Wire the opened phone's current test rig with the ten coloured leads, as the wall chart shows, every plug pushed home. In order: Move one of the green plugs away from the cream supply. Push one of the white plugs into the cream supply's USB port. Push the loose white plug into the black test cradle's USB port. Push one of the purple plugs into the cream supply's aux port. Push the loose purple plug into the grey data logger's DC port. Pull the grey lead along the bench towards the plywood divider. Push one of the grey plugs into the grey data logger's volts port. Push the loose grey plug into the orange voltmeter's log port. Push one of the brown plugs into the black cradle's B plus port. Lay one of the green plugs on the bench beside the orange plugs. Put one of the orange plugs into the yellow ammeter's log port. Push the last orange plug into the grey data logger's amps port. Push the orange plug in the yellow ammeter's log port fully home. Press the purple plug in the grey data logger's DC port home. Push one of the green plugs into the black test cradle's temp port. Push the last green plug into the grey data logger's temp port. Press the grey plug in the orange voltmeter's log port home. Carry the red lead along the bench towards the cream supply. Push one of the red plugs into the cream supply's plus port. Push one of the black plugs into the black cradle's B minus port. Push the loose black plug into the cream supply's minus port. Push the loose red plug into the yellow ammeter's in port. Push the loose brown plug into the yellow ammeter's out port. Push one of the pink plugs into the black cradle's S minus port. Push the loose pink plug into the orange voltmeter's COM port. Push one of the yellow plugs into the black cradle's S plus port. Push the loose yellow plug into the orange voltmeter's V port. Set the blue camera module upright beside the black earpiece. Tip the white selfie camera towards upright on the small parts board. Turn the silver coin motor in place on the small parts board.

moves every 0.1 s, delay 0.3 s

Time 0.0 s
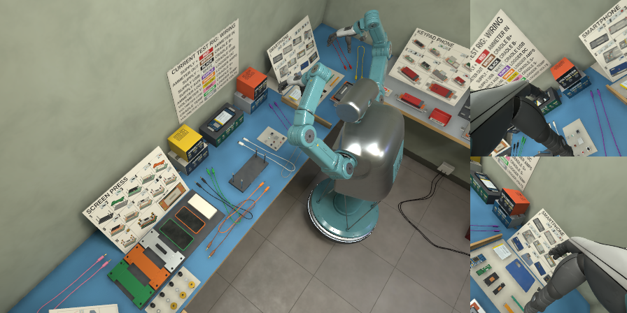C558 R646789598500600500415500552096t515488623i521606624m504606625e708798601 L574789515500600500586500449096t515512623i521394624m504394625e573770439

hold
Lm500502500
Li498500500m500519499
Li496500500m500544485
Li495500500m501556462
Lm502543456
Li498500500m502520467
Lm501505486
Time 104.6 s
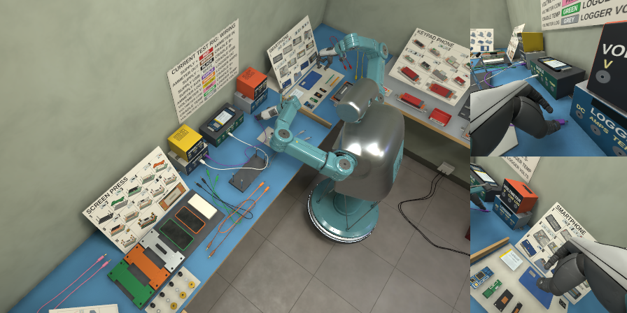C558 R627814589498600497418500558011t515528624i515565625m506544575e704805604 L540857536464576554583500555010t515471624i515435626m506456574e556811458

hold
hold
L497503506500501500500
L494507512500502500500
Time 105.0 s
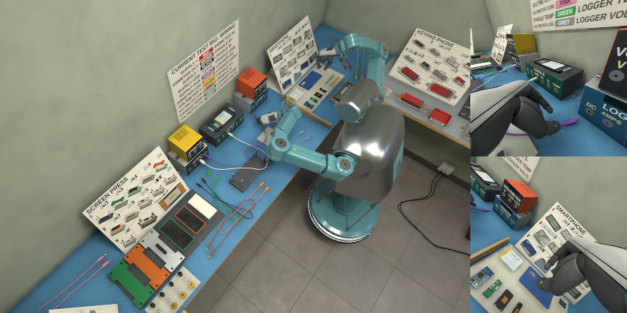C558 R627814589498600497418500558011t515528624i515565625m506544575e704805604 L541856532470577557589500546011t515471624i515435626m506456574e553810450

L491512519500503500500
L490515522500504500500
L492515517500503500500
L495513510500502500500
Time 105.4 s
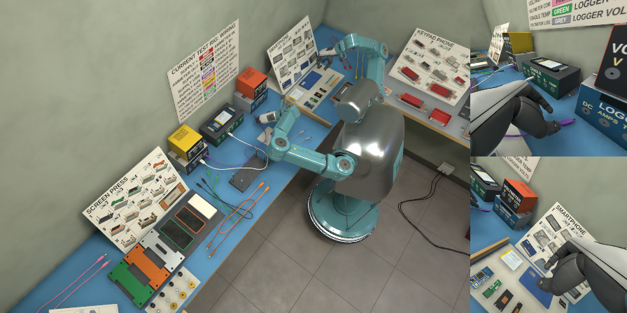C558 R627814589498600497418500558011t515528624i515565625m506544575e704805604 L539859536472577558590500544011t515471624i515435626m506456574e554812452

L498512505
L499510503
L500506501
hold
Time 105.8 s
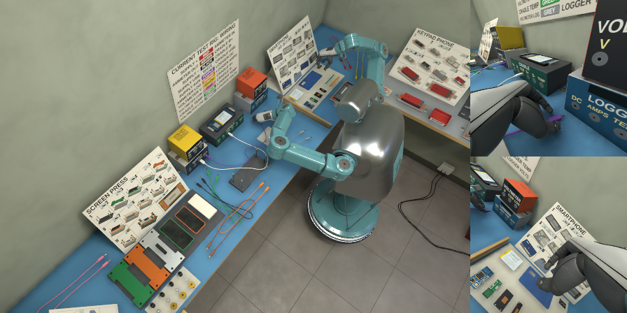C558 R627814589498600497418500558011t515528624i515565625m506544575e704805604 L536865541474577558591500541011t515471624i515435626m506456574e554816456

L500501500
hold
Lt500497500i501504500
Lt500495500i501506500
Li501507500
Lt499495500i500507500
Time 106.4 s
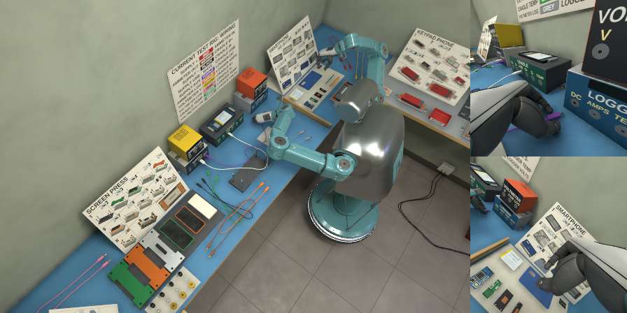C558 R628814589498600497418500558011t515528624i515565625m506544575e704805604 L536866542474577559591500541011t515471624i515435626m506456574e554816456

Lt499495500i500507500
Lt499495500i500507500
Lt500496499i501506498
Lt500489496i502512495m500500498
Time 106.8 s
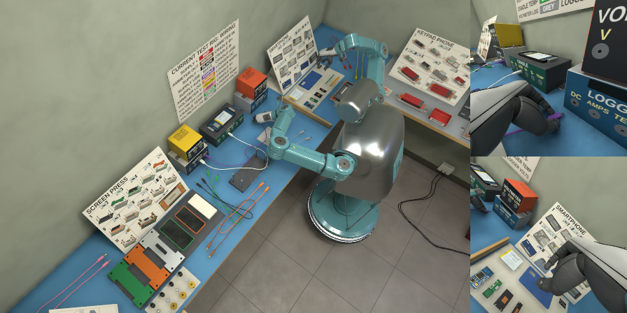C558 R628814589498600497418500558011t515528624i515565625m506544575e704805604 L537866542474577559591500541003t516467625i516442626m506456574e554816456

Lt501482493i503517492m500500497
Lt501479492i503517492
Li503516492m501500497
Lt500487496i502512495m501500497
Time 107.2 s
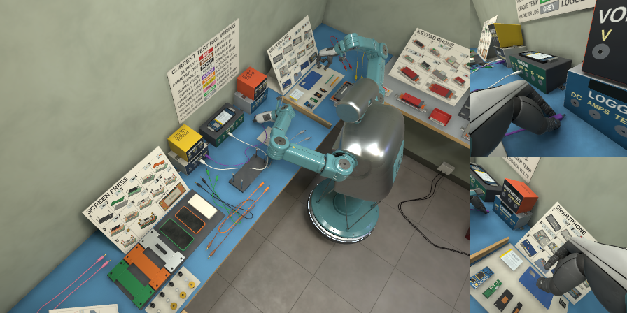C558 R627814589498600497418500558011t515528624i515565625m506544575e704805604 L536866542474577558591500541001t516467625i516447626m506456573e554816456

Lt500492498i502508497m500500497
Lm500500497
L500499500m500500497
L501495501i501509497m500500497
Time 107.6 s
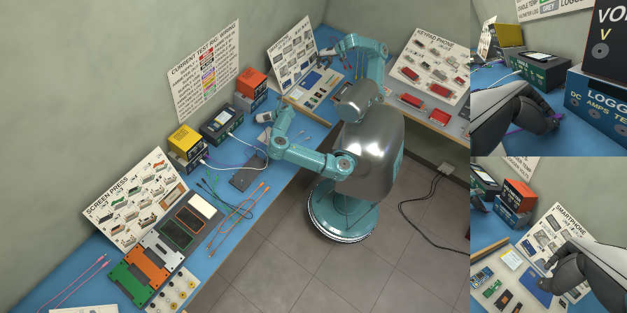C558 R628814589498600497418500558011t515528624i515565625m506544575e704805604 L537866542474577558591500541000t516465624i516445626m507456569e554816456

L502489503500499500500
L504486505500495500500m500500497
L505488506500489500500
L505492507500485500500
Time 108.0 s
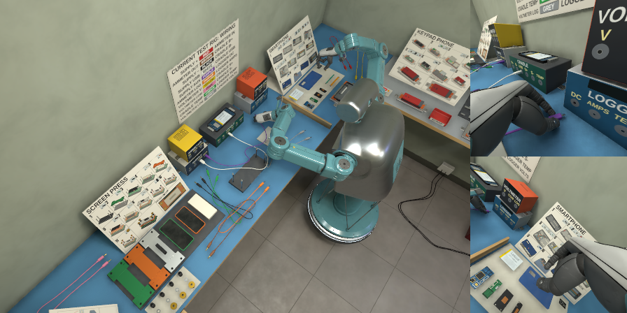C558 R627814589498600497418500558011t515528624i515565625m506544575e704805604 L537865542474577558591500541001t516466624i517445626m506456566e555815457

L505495507500483500500
L505497507500483500500
L505497506500483500500
L505497506500485500500
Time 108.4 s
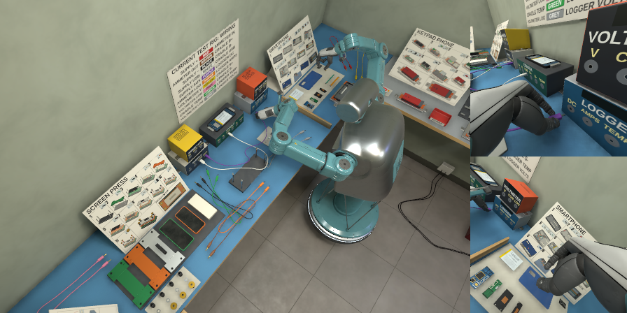C558 R627814589498600497418500558011t515528624i515565625m506544575e704805604 L538860544465577553583500556001t516466624i516444626m507456563e559814466

L504498505499488500500
L502499502499493500500
hold
L500500500
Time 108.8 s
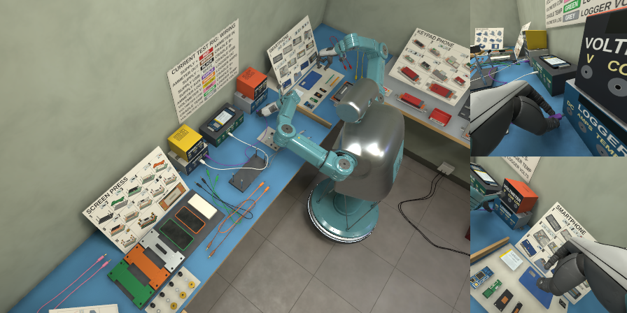C558 R627814589498600497418500558011t515528624i515565625m506544575e704805604 L540859547454577544568499573001t516466624i516444626m507456563e566815476

hold
hold
hold
L497500499
L494500498
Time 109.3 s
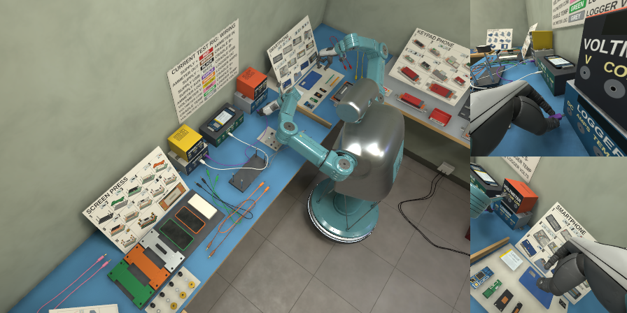C558 R627814589498600497418500558011t515528624i515565625m506544575e704805604 L540859547452577541565500576001t516466624i516444626m507456563e566816477

L494500500
L496500502
L497500503
L497500503
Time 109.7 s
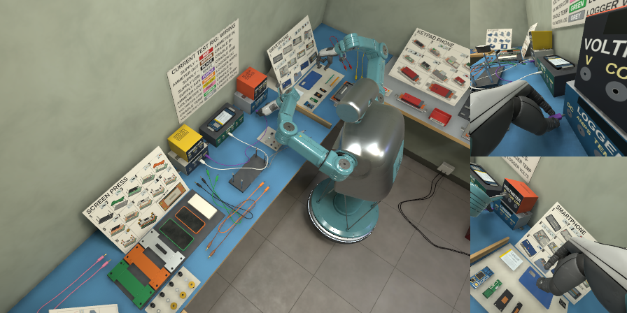C558 R627814589498600497418500558011t515528624i515565625m506544575e704805604 L538859547452577541565500576001t516466624i516444626m507456563e566816477

L497500503
L496500503t502492497m500499499
L496500503
L497500502
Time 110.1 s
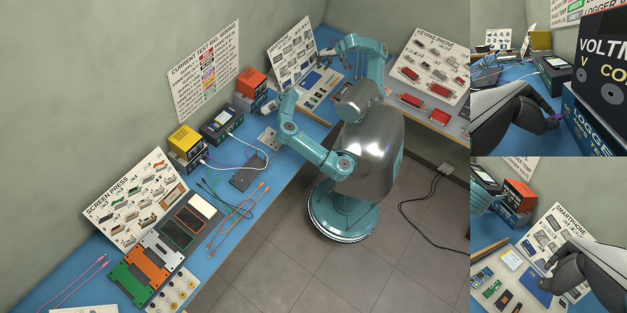C558 R627814589498600497418500558011t515528624i515565625m506544575e704805604 L537859548452577541565500576001t516466624i516444626m507456563e567816477

L498500502t502491498
Lt502489497i502511496
Lt502487496i502513495
Lt503486495i503515494
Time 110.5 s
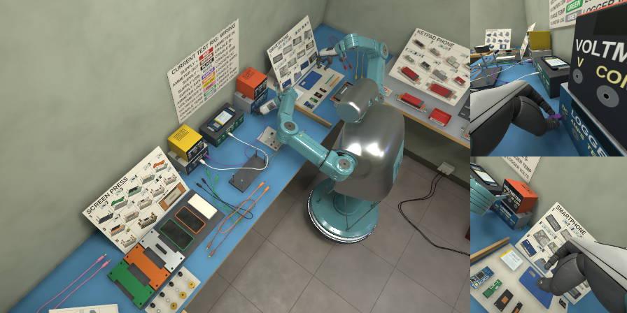C558 R628814589498600497418500558011t515528624i515565625m506544575e704805604 L536859548452577541565500576001t516466624i516444626m507455563e567816478

Lt503483494i503517493
L500501502t503482494i503518492
L501501504501500501500
hold
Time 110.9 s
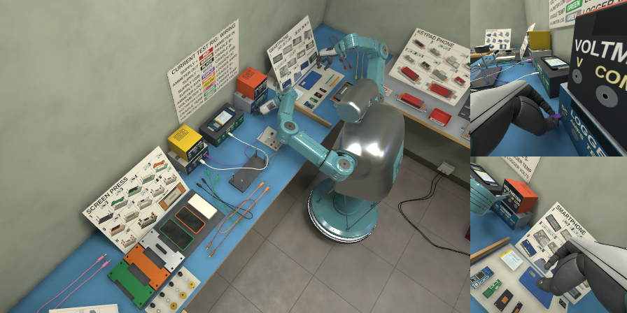C558 R628814589498600497418500558011t515528624i515565625m506544575e704805604 L536859549452577541565500576000t516465624i517444626m507455562e567816478

hold
L500501501
hold
hold
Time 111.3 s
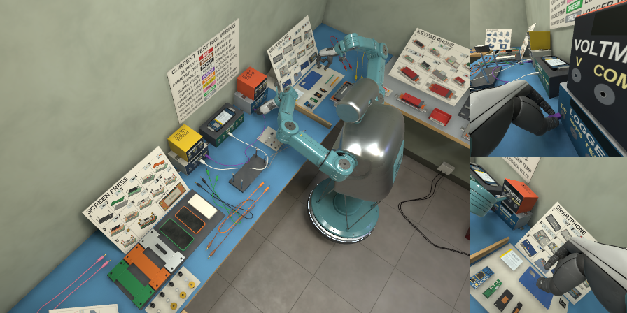C558 R628814589498600497418500558011t515528624i515565625m506544575e704805604 L537859549451577542565500576000t516464624i516444626m507455562e567816479

hold
L499500503t504477490i505525488
L498501504t504476490i505527487
L498501505
L497501505e501505502
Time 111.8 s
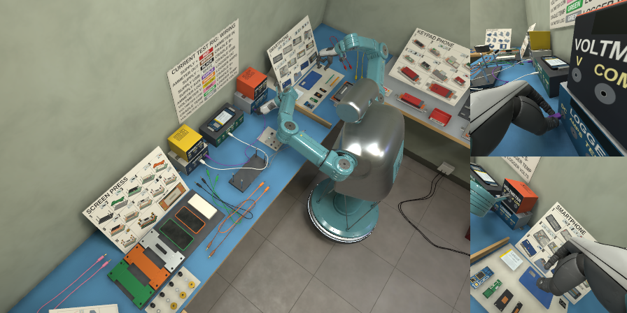C558 R628814589498600497418500558011t515528624i515565625m506544575e704805604 L537859549451577542565500576000t516464624i516444626m507455562e567816479

L497501505e501507502
L496501505e501507502
Le501505502
hold
